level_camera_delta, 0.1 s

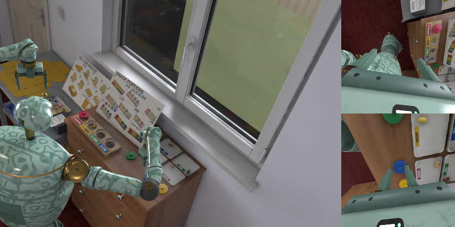R 90 1352 1149, -1 100 0, 72 0 69, 34. L -516 1073 1322, 0 100 0, 95 0 32, 110. Base. Camera 2404, 10 65 75, 99 -16 0

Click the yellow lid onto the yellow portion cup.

R550504454499500499500 L500500500500500500500 B500500500
